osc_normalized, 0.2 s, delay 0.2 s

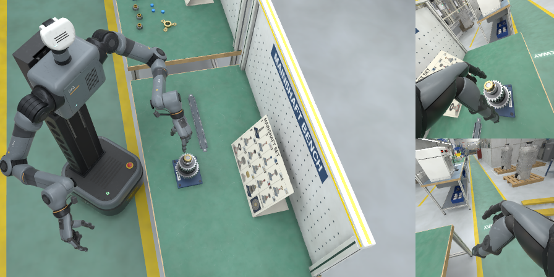R 514 -502 318, 62 25 -74, 29 -95 -8, 48, tips 17 2 124, 28 90 125, 6 44 75, -13 40 66. L 562 94 250, -4 -14 -99, -95 31 0, 61, tips 16 6 124, 28 -99 125, 6 -44 75, -13 -41 66. Base. Camera 1061 -663 1922, -21 44 -87, 85 52 6

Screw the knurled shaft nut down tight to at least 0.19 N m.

[0.000, 0.000, 0.000, 0.000, 0.000, 0.000, -0.01, 0.000, 0.000, 0.000, 0.000, 0.000, 0.000, 0.000, 0.000, 0.000, 0.000, 0.000, 0.000, 0.000, 0.000, 0.000, 0.000, 0.000, 0.000, -0.28, 0.000, 0.000, 0.000, 0.000, 0.000, 0.000, 0.000, 0.000, 0.000, 0.000, 0.000, 0.000, 0.000, 0.000, 0.000]
